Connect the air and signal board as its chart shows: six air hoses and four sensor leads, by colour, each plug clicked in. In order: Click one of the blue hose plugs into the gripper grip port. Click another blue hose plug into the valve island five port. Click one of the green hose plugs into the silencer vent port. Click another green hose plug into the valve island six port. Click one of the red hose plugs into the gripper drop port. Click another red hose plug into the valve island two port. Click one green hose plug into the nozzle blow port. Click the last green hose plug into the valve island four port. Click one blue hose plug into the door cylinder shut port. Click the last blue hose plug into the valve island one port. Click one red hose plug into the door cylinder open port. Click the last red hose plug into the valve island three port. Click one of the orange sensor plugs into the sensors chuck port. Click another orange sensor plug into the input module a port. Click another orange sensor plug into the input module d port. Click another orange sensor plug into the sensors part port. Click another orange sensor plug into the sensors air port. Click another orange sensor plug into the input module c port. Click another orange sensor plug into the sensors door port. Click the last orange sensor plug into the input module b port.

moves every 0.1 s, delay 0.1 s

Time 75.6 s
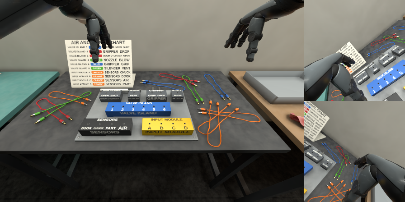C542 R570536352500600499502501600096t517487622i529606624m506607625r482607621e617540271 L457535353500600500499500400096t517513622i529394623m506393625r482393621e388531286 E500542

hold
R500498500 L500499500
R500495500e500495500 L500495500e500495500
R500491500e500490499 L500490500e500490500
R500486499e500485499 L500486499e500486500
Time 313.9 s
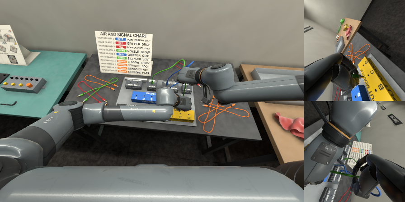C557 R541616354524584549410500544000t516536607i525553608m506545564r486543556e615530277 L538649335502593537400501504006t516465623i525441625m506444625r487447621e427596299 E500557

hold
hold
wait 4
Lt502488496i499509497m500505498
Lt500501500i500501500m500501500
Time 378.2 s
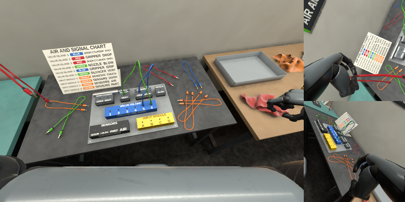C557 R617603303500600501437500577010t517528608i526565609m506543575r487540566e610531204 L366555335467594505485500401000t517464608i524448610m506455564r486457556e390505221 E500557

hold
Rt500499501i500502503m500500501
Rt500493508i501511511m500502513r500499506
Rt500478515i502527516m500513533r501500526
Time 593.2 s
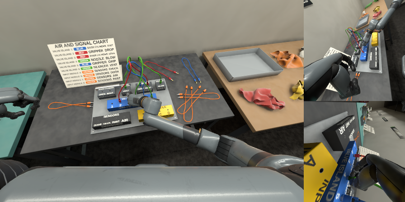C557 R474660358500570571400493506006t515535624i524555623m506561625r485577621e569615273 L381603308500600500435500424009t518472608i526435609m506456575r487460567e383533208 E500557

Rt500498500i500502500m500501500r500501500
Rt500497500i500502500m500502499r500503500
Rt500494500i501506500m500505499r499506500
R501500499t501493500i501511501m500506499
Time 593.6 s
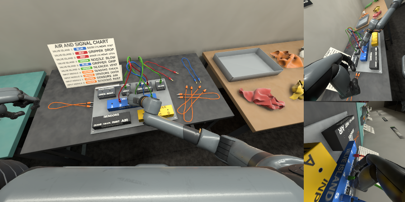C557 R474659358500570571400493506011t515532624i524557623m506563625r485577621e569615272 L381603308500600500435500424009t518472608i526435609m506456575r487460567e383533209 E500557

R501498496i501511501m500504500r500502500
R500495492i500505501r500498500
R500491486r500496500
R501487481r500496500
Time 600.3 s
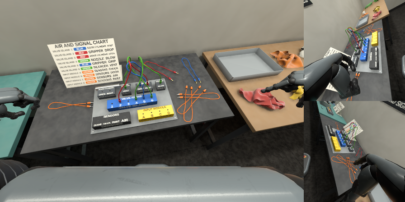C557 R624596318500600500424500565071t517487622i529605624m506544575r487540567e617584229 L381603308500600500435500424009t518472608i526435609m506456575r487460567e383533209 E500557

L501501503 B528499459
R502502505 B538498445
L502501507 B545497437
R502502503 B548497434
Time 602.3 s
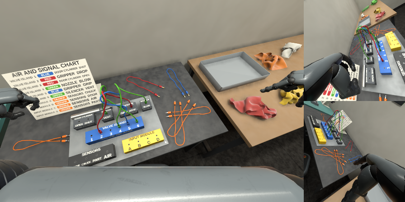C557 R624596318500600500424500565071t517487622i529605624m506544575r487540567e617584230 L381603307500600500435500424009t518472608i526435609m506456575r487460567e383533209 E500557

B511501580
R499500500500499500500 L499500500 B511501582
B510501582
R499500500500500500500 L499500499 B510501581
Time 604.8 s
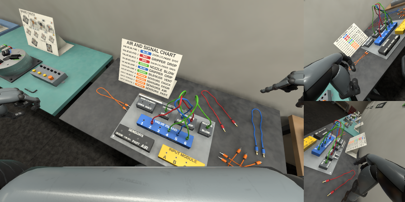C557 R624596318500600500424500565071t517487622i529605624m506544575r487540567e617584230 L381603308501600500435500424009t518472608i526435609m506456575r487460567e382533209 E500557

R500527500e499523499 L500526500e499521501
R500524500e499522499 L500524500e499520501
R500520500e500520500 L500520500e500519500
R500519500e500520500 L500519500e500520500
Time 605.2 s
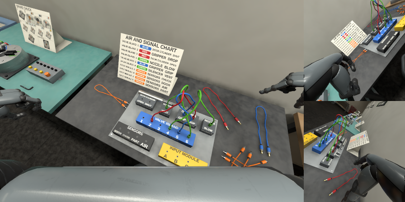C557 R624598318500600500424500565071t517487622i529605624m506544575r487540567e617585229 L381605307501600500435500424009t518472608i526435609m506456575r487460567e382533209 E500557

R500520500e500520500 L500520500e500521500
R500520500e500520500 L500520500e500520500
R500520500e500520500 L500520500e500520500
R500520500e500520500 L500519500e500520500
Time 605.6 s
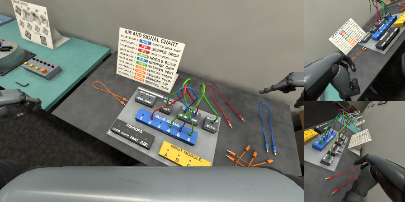C557 R624598318500600500424500565071t517487622i529605624m506544575r487540567e617585229 L381605307501600500435500424009t518472608i526435609m506456575r487460567e382533209 E500557

R500519500e500520500 L500518500e500520500
R500520500e500520500 L500520500e500520500
R500519500e500520500 L500520500e500520500
R500519500e500520500 L500519500e500520500
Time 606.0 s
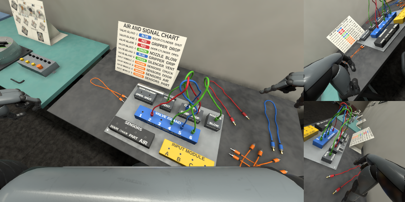C557 R624598318500600500424500565071t517487622i529605624m506544575r487540567e617585229 L381605307501600500435500424009t518472608i526435609m506456575r487460567e382533209 E500557

R500516500e501519501 L500516500e501520499
R500511500e502515501 L500511500e501518498
hold
hold
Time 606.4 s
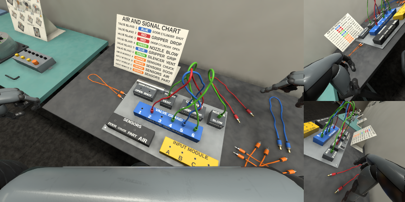C557 R624596318500600500424500565071t517487622i529605624m506544575r487540567e617584229 L381603307501600500435500424009t518472608i526435609m506456575r487460567e383533209 E500557

hold
hold
hold
R516514503500499500500t500504501i500497501
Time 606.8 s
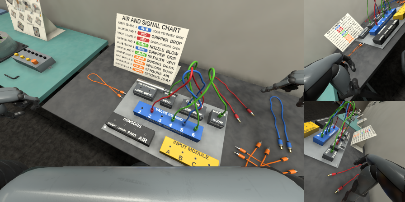C557 R624596318500600500424500565071t517487622i529605624m506544575r487540567e617584229 L381603308501600500435500424009t518472608i526435609m506456575r487460567e383533209 E500557

R532528505500498500500t500510502i499492502
R538533507500497500500t500514501i499489501
R539533507500497500500t500512501i499488500
R538533507500498500500i499490496
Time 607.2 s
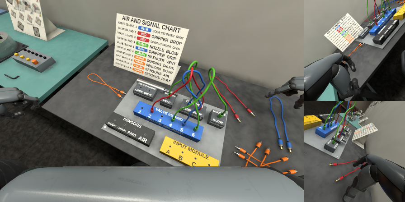C557 R637607320500600500422500562056t517497623i528595626m506544575r487540567e618584233 L381603308501600500435500424009t518472608i526435609m506456575r487460567e382533209 E500557

R537533507500498499500i499489490
R535532506500497499500t499501497i499488485
R532531506501497499500t500505492i500489487
R523526505t500511484i499490493
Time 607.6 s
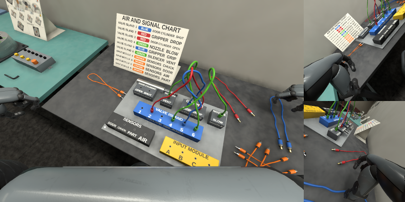C557 R653621322499600499419499559041t517504623i527579613m506544575r487540567e619582243 L381603308501600500435500424009t518472608i526435609m506456575r487460567e383533209 E500557

R513519503500499499500t500511485i499490498
R506510501t500510490i499488500
Rt500510497i500495500
Rt500511499i499495500
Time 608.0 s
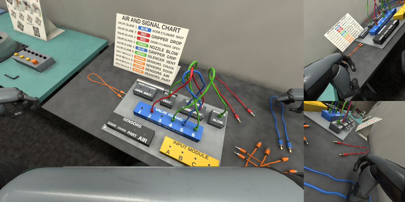C557 R658629323499600500419500558022t517517608i526567609m506544575r487540567e619581251 L381603308501600500435500424009t518472608i526435609m506456575r487460567e383533209 E500557

Rt500511500
Rt500502500i500497499
Rt501504498i499490496m500500497r500500498
Rt500499500i500499500m500500499r500500499
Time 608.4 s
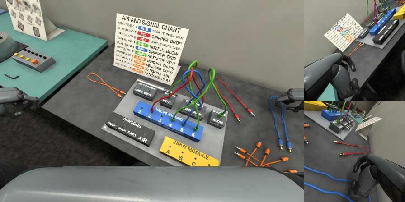C557 R658628323500600500419500558010t517527608i525563609m506544575r487540567e619581250 L381603308501600500435500424009t518472608i526435609m506456575r487460567e382533209 E500557

Rt500503500m500500501r500501500
R499502500t500504499i500499500m500500501r500501500
R499511499t500502500i500502501m500500501r500500501
R499521499
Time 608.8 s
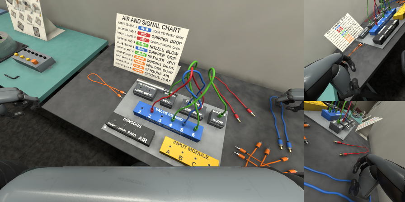C557 R658629324500600500419500558005t518530607i525560608m506544575r487541566e619581250 L381603308501600500435500424009t518472608i526435609m506456575r487460567e383533209 E500557

R498524499
R499521499
R499518499
R499515500501499499500
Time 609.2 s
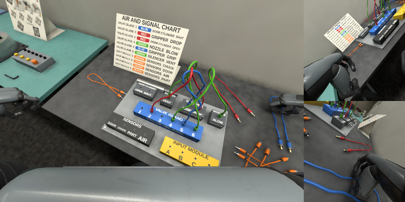C557 R657639323500600500419500558007t517530607i525563609m506544575r487540567e617584251 L381603308501600500435500424009t518472608i526435609m506456575r487460567e382533209 E500557

R500511500
R500508499500500500500
R500504500
hold
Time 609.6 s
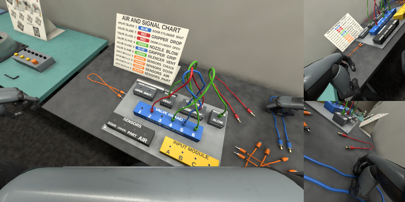C557 R657643323500600500418500557007t517530607i525562609m506544575r487540567e616585252 L381603308501600500435500424009t518472608i526435609m506456575r487460567e383533209 E500557

Ri500501500
hold
Rt500502500i500498500
Rt500504500i500496500
hold
Rt500504500i500496500
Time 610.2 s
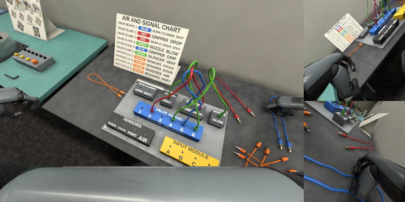C557 R657643323500600500418500558004t517531607i525560608m506544575r487540567e617585252 L381603308501600500435500424009t518472608i526435609m506456575r487460567e383533209 E500557

Ri500496500
Ri500496500
Rt500503500i500496500
Rt500504500i500496500
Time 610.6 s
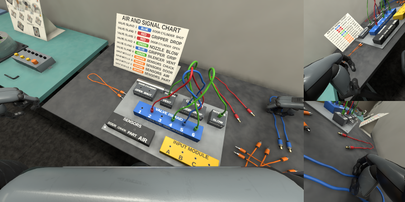C557 R657643323500600500418500558000t517533607i525555608m506544575r487540567e617585252 L381603308501600500435500424009t518472608i526435609m506456575r487460567e383533209 E500557

Ri500496500
Rt500504500i500496500
Rt500504501i500496500
Rt500504500i500496499
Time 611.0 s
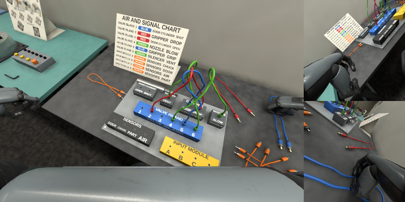C557 R657643323500600500418500558000t517535608i524552609m506544575r487540567e617585252 L381603308501600500435500424009t518472608i526435609m506456575r487460567e383533209 E500557

Rt500501499i500499499
R500503500t501504498i500496498m500500499r500500499
Rt501506497i500494496m500500497r500500497
Rt501508497i500493496
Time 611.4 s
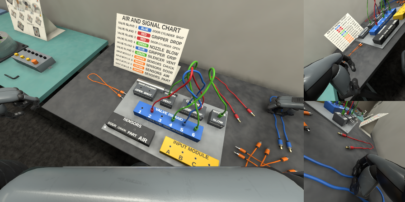C557 R657643323500600500418500557000t517535608i524551609m506544574r487540566e617585252 L381603308501600500435500424009t518472608i526435609m506456575r487460567e383533209 E500557

Rm500500497r500500497
Rm500500497r500500497
Rm500500497r500500497
Rm500500497r500500497
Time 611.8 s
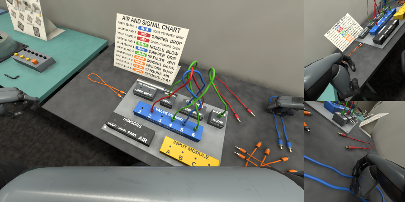C557 R657643323500600500418500557000t517535608i524551609m506544570r487540562e617585252 L381603308501600500435500424009t518472608i526435609m506456575r487460567e383533209 E500557

Rm500500497r500500497
Rm500500497
Rm500500497r500501497
Rm500500497
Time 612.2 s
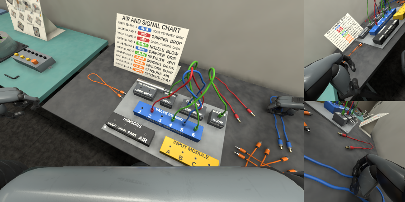C557 R657643323500600500418500557000t517535608i524551609m506544567r487540559e617585252 L381603308501600500435500424009t518472608i526435609m506456575r487460567e383533209 E500557

hold
Rm500501498r500501499
hold
Rr500501499
R500498499
R499494499
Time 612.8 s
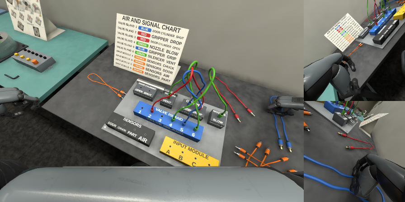C557 R657643323500600500418500557000t517535608i524551609m506545563r487542557e617585252 L381603308501600500435500424009t518472608i526435609m506456575r487460567e383533209 E500557

R499487498501500499500
R499481496502500498500
R498474495503500498500
R498468494504500498500
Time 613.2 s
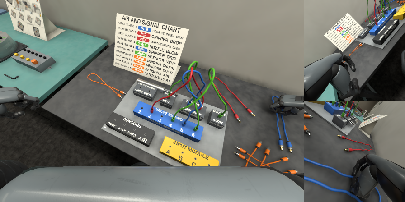C557 R657638322502600502418501558000t518535608i524551609m506545563r486542556e617585248 L381603307501600500435500424009t518472608i526435609m506456575r487460567e382533209 E500557

R498462493504500498500
R497458492505500497500
R495455490505501497500e502493475
R493453488505502497500e502492475
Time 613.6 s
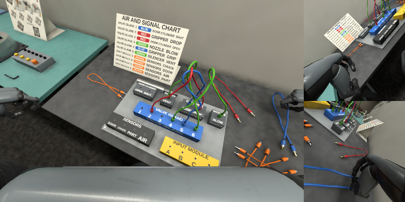C557 R656622319506599508418500558000t518536608i524551609m506545563r486542556e618583239 L381603307501600500435500424009t518472608i526435609m506456575r487460567e382533209 E500557

R490453487505504497500
R487455487505506497500
R485456486504507497500
R483457485503508498500
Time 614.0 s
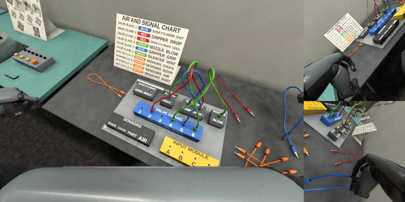C557 R652601314513598516422500563000t518536608i524551609m506545563r486542556e618582228 L381603308501600500435500424009t518472608i526435609m506456575r487460567e382533209 E500557

R480458485503511498500
R478458484503512498500
R476459483502513499500
R476459483501514499500
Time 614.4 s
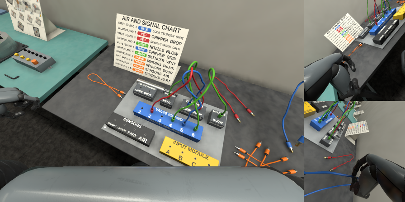C557 R643582308520596518433500574000t517536608i524551609m506545563r486542556e616583220 L381603308501600500435500424009t518472608i526435609m506456575r487460567e382533209 E500557

R476460484501514498500
R476460484502513498500e502492493
R477463485501512498500e504482487
R480468487501511498500e504480488
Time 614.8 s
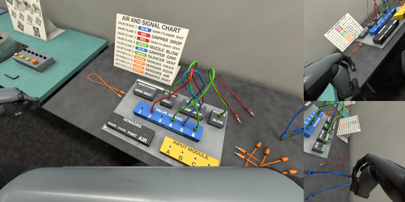C557 R633564300527595516450500586000t517536608i524551609m506545563r486542556e615581216 L381603307501600500435500424009t518472608i526435609m506456575r487460567e382533209 E500557

R484473489501509499500e504485494
R487478491501507499500e503486495
R490483494500505499500e503486493
R493489496500504500500e502488494
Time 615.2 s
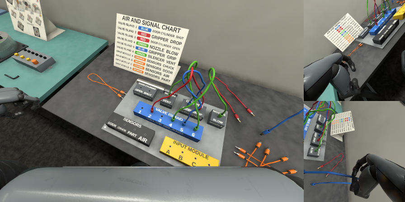C557 R625552295532594513463500593000t517536608i524551609m506545563r486542556e617574212 L381603308501600500435500424009t518472608i526435609m506456575r487460567e383533209 E500557

R496494498e501494497
hold
hold
hold
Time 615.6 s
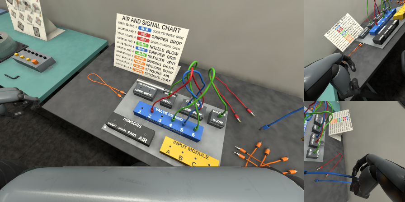C557 R623549294532594512466500594000t517536608i524551609m506545563r486542556e617571210 L381603308501600500435500424009t518472608i526435609m506456575r487460567e383533209 E500557

hold
hold
hold
hold
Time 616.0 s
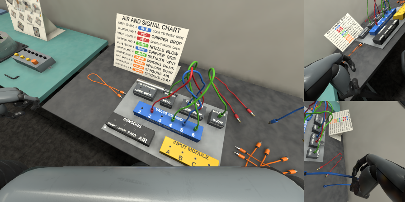C557 R623549294532594512466500594000t517536608i524551609m506545563r486542556e617571210 L381603308501600500435500424009t518472608i526435609m506456575r487460567e382533209 E500557

hold
hold
hold
hold
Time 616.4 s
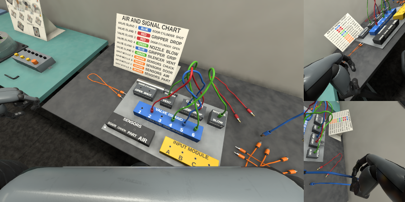C557 R623549294532594512466500594000t517536608i524551609m506545563r486542556e617571210 L381603308501600500435500424009t518472608i526435609m506456575r487460567e382533209 E500557

hold
hold
hold
hold
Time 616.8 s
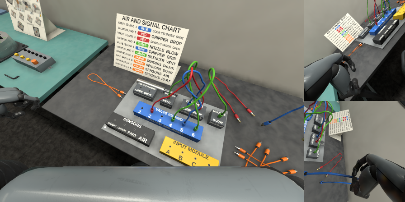C557 R623549294532594512466500594000t517536608i524551609m506545563r486542556e617571210 L381603308501600500435500424009t518472608i526435609m506456575r487460567e382533209 E500557

hold
hold
hold
R500499500
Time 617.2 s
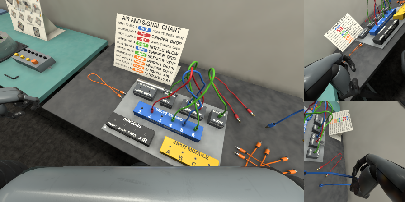C557 R623549294532594512466500594000t517536608i524551609m506545563r486542556e617571210 L381603308501600500435500424009t518472608i526435609m506456575r487460567e382533209 E500557

R500497500 L500498500
R500492500e500492500 L500493500e500493500
R500486500e499485499 L500486500e500485500
R500481499e499480499 L500480500e500479500
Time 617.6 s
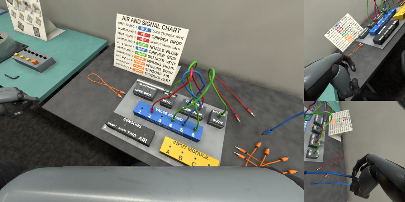C557 R624548294532594512466500594000t517536608i524551609m506545563r486542556e618570210 L381603308501600500435500424009t518472608i526435609m506456575r487460567e383533209 E500557

R500476499e501477501 L500476499e501479499
R500474500e502476502 L500475499e501480499
R500477500e501478502 L500477500e500480500
R500478500e500479501 L500478501e500479500
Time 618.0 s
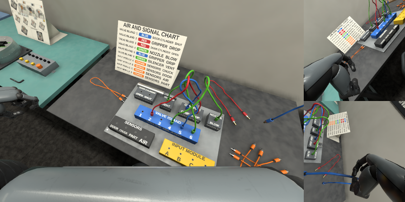C557 R624547294532594512466500594000t517536608i524551609m506545563r486542556e618570211 L381601307501600500435500424009t518472608i526435609m506456575r487460567e383533208 E500557

R500479500e500478500 L500479500e500478500
R499479500e500479500 L500480500e500479500
R500478500e500479500 L500479500e500479500
R500479500e500479500 L500479500e500478500
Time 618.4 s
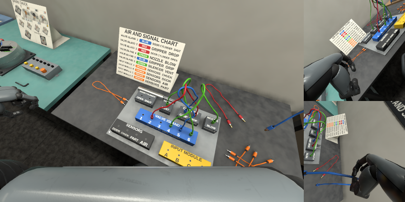C557 R623547294532594512466500594000t517536608i524551609m506545563r486542556e618570211 L381601307501600500435500424009t518472608i526435609m506456575r487460567e383534208 E500557

R500480500e500480500 L500479500e500479500
R500480500e500480500 L500480500e500480500
R500480500e500480499 L500481500e500480500
R500481500e500480499 L500481500e500480500
